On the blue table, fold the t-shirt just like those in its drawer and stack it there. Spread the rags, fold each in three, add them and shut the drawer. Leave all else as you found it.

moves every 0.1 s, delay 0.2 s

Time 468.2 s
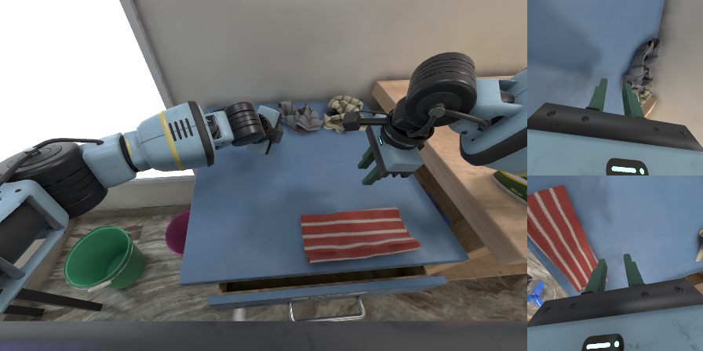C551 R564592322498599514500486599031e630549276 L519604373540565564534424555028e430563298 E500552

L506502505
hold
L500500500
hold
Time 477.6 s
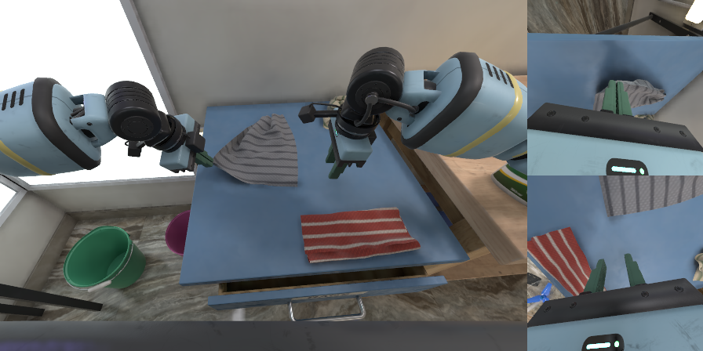C551 R543595330499600507502493600034e611551291 L473599339531590531504466594001e390548282 E500552

R475510508497501500500
R478510507497501500500
R481512507498501500500
R484514506499500500500
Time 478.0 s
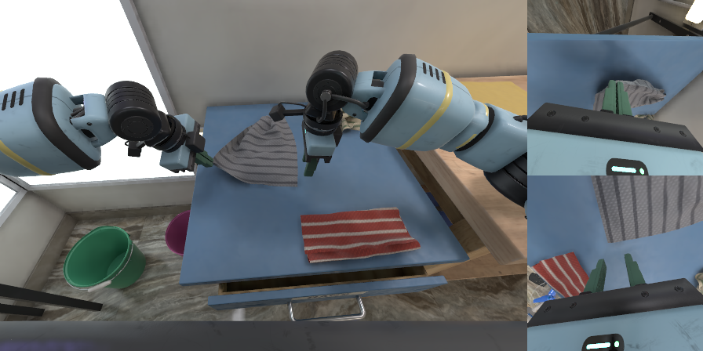C551 R533598333500600503503497600034e602552295 L473599339531590531504466594001e390548282 E500552

R486517505499500500500
R488519504499500500500
R492517503499500500500
R496512502
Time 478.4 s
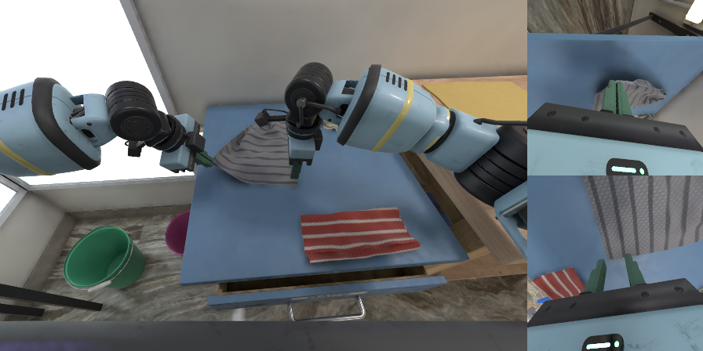C551 R526605336500600500504500600034e594555298 L473599339531590531504466594001e390548282 E500552

hold
R500502500
hold
R500500500
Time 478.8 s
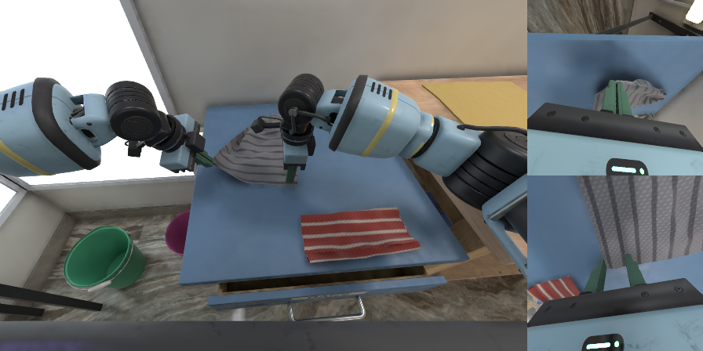C551 R524609336500600499504501600034e591558298 L473599339531590531504466594001e390548282 E500552

R500500500
R501503500
R502506500
R501507500
R501508500
R500507500
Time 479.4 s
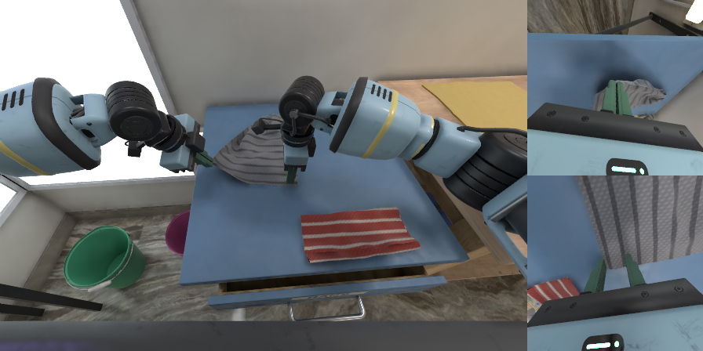C551 R525611336500600499504501600034e591559298 L473599339531590531504466594001e390548282 E500552

R500506500
hold
hold
R500500500
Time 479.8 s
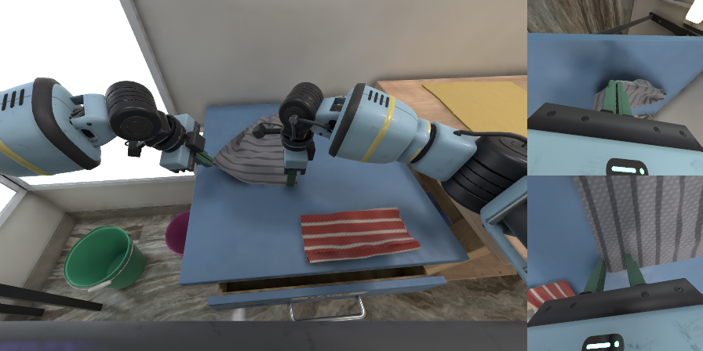C551 R525613336500600499504501600034e591560297 L473599339531590531504466594001e390548282 E500552

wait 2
R500501500
R500503500
R500504500
R500504500
R500505500
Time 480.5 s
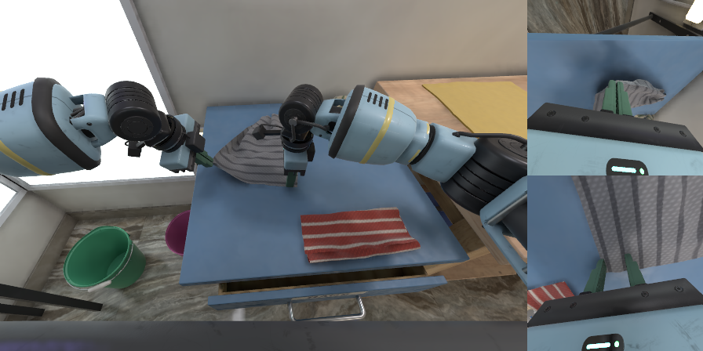C551 R525614336500600499504501600034e591560297 L473599339531590531504466594001e390548282 E500552

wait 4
R500504500
R500504500499500500492
R500504501
R500504501499500500495
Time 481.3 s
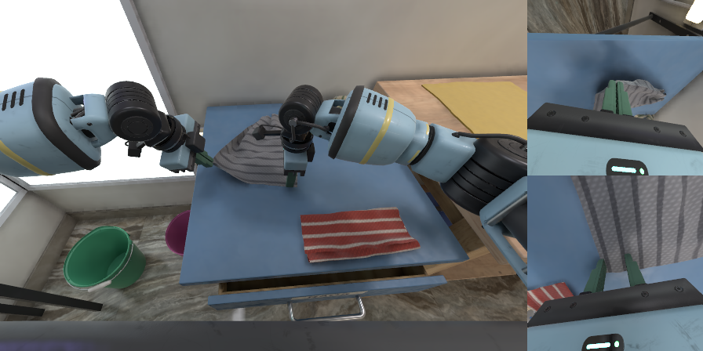C551 R525614336500600500504500600034e591560297 L473599339531590531504466594001e390548282 E500552

R500504501
R500504501500500500492
R500504502
R500504501499500500496
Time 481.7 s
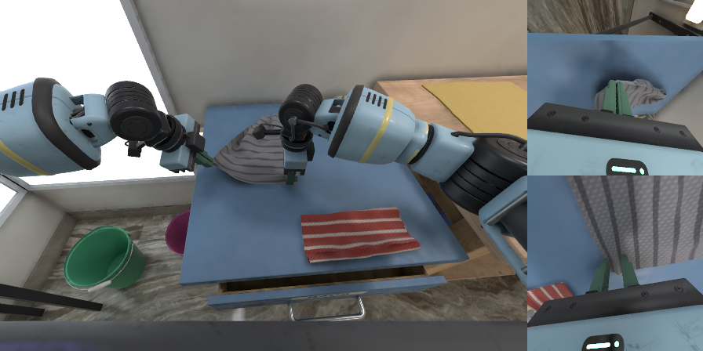C551 R525614337500600499504501600021e591560298 L473599339531590531504466594001e390548282 E500552

R500504502
R501504502500500500495
R501504502500500500500
hold
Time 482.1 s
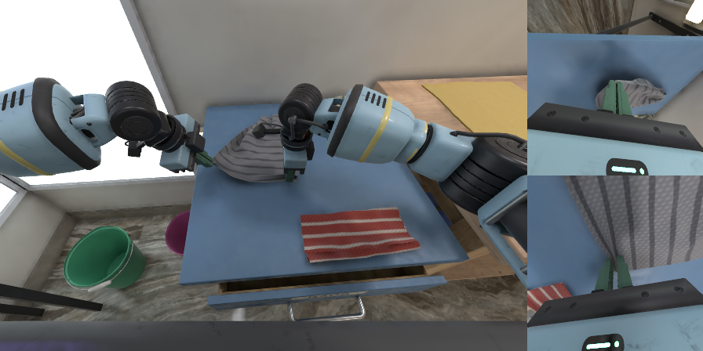C551 R525614338500600499504501600003e590560298 L473599339531590531504466594001e390548282 E500552

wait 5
R500495501501499500500 L499497499498499500500
R500485502502498501500 L497492497497499499500
R499472502503498502500 L496485494497498498500
R498464500503497503500 L496480492496498498500
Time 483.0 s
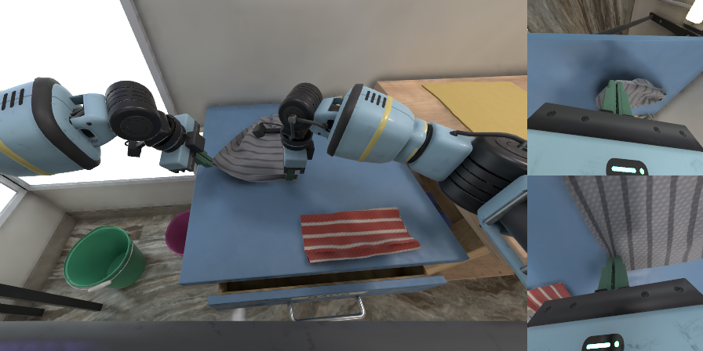C551 R525612338500600500503500600002e591558298 L473598339531590530503468595001e389547282 E500552

R497460499503497503500 L496475491495498499500
R498461498503497502500 L495472492495498499500
R498461497503497502500 L496467492495497499500
R497462494503497502500 L496464492495497499500e498481498
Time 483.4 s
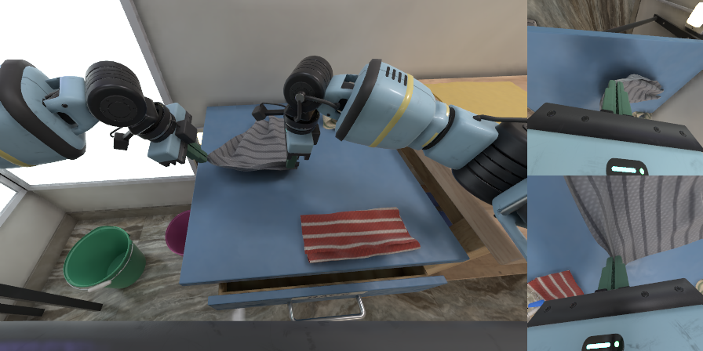C551 R524599338496600504499496600002e593553298 L471590336532591526500473596001e388544281 E500552

R497461493503497502500 L496461491495497499500
R498462492503497502500 L496460491495498500500
R497462491503497502500 L497460490495498500500
R498463490502498502500 L498461490495497499500
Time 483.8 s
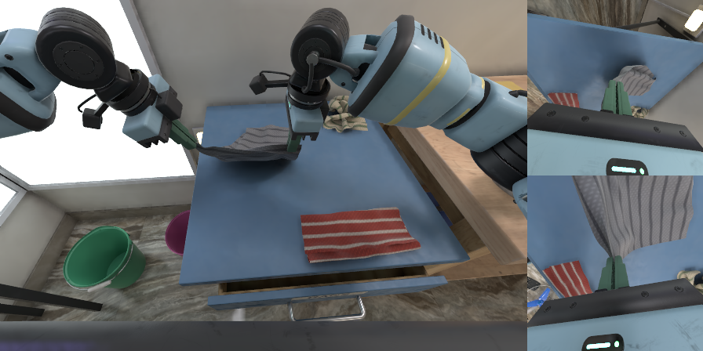C551 R523582336493599509495491599002e594546298 L469575332533592521495479598001e387537279 E500552

R498463490501498502500e505472497 L498462489496498499500
R499463489e502468497 L499463488497499500500
R500464487e502470497 L500464487
R500465485e501469494 L500465486499500500500
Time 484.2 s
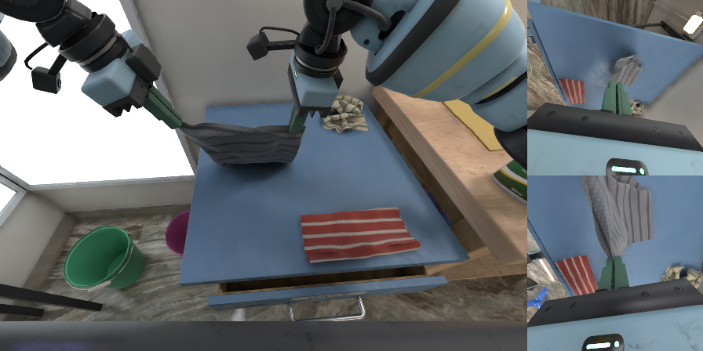C551 R522566332489599512492487599002e596536298 L468558327533593516492486599001e388530279 E500552

R501466484499500500500e503468493 L501465484498500500500e503482497
R501465483e503467491 L502464483e503480496
R502466482498500500500e503467489 L503465482499500500500
R502467481e504468487 L503467482
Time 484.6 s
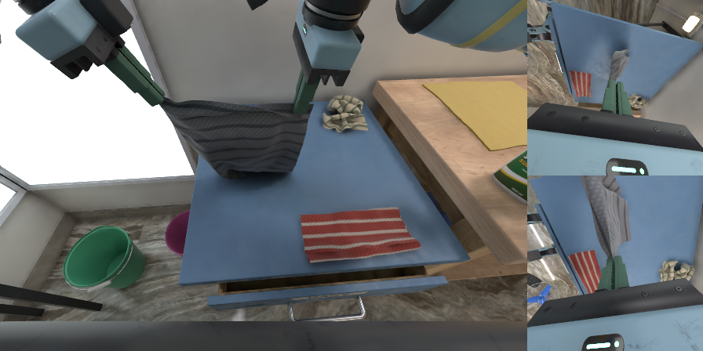C551 R522549325489599511492488599002e597519294 L468540320533593514492488599001e389520278 E500552

R502473485e502476490 L502473485499500500500
R502482489 L502482490
R501492495499500500500 L501491495499500500500
hold
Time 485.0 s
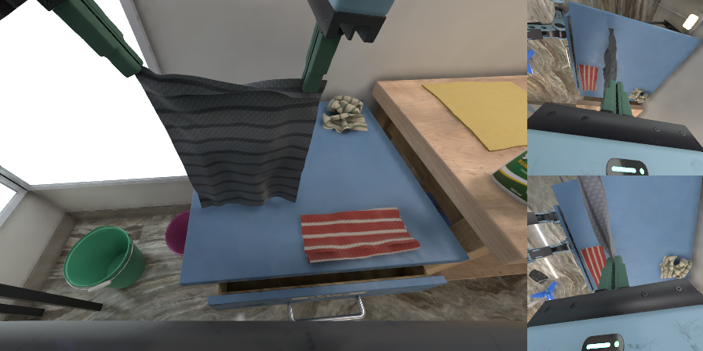C551 R523538319489599510492489599002e598510291 L469529314533594513491489599001e390515277 E500552

hold
hold
hold
hold
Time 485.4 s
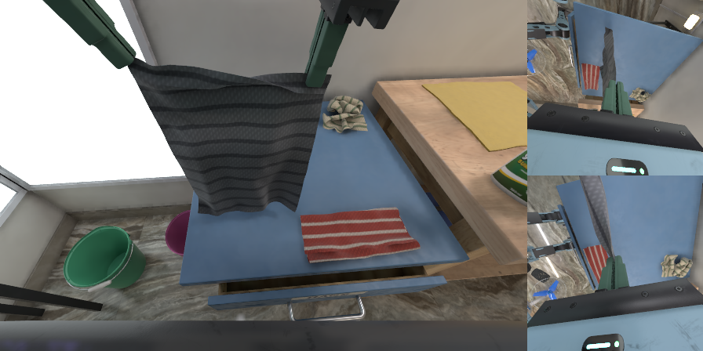C551 R523536317489599509492490599002e598509290 L469526313533594513491490599001e391514277 E500552

hold
hold
hold
hold
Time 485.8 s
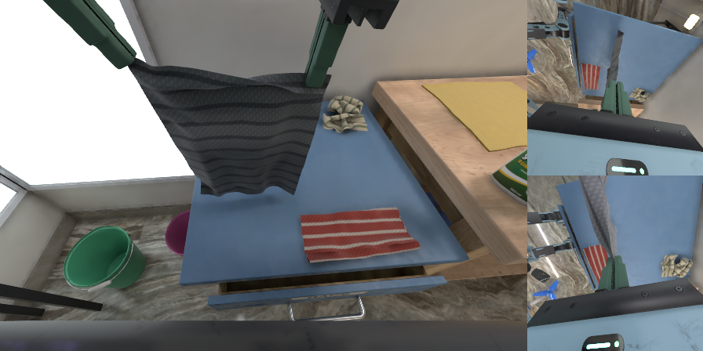C551 R523536317489599509492490599002e598509290 L469526313533594513491490599001e391514277 E500552

hold
hold
hold
hold
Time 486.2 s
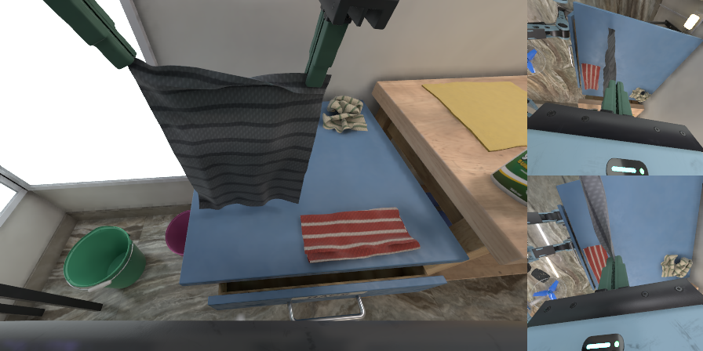C551 R523536317489599509492490599002e598509290 L469527313533594513491490599001e391514277 E500552

hold
hold
hold
hold
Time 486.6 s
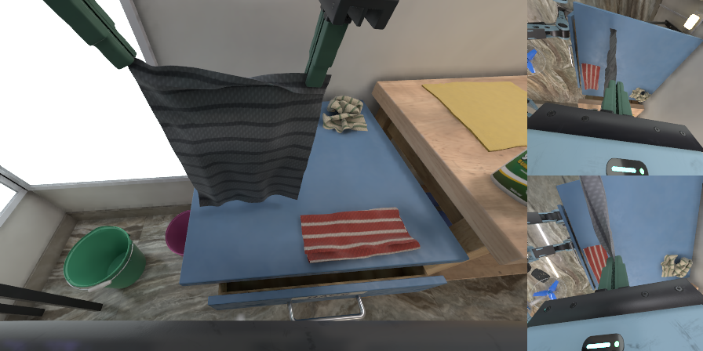C551 R523536317489599509492490599002e598509290 L469527313533594513491490599001e391514277 E500552

hold
hold
hold
hold
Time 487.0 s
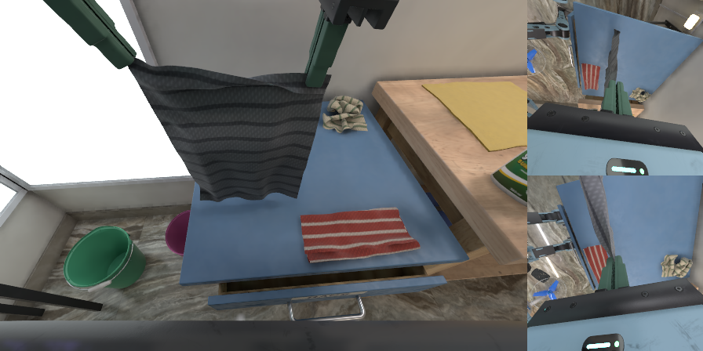C551 R523536317489599509492490599002e598509290 L469527313533594513491490599001e391514277 E500552

hold
hold
hold
hold
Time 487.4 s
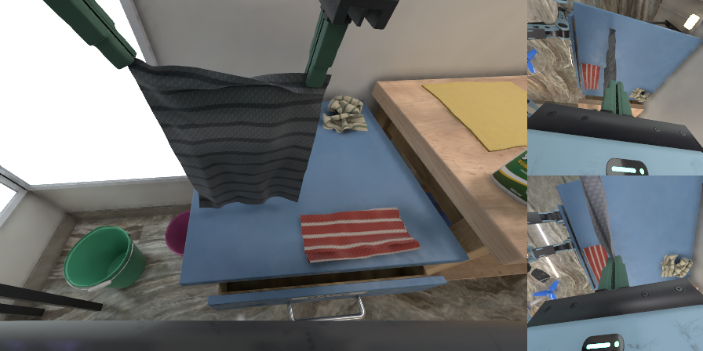C551 R523536317489599509492490599002e598509290 L469526313533594513491490599001e391514277 E500552

hold
hold
hold
hold
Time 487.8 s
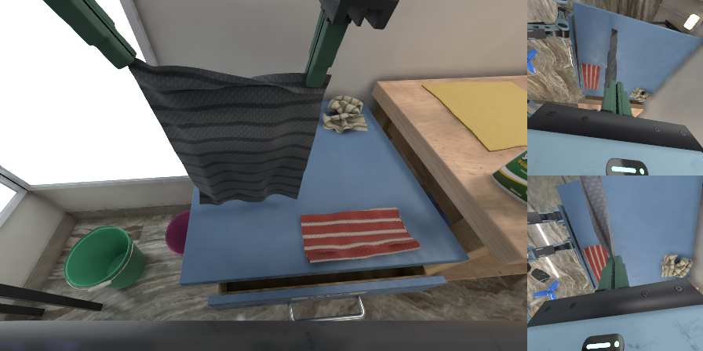C551 R523536317489599509492490599002e598509290 L469526313533594513491490599001e391514277 E500552

hold
hold
hold
hold
hold
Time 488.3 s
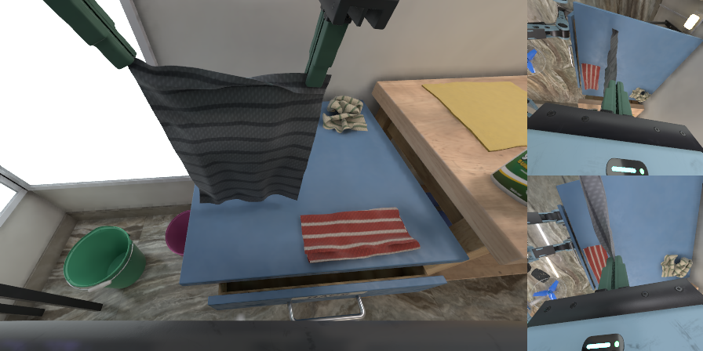C551 R523536317489599509492490599002e598509290 L469526313533594513491490599001e391514277 E500552

hold
hold
R500500491 L500500491
R500500481 L499500481
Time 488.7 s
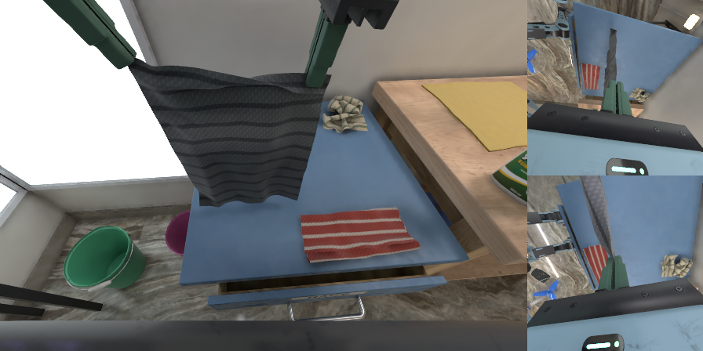C551 R523536317489599509492490599002e598509290 L469527313533594513491490599001e391514277 E500552

R500499474 L498500474
R499500471 L497500471
R499501474 L497500474
R499501480 L498500480
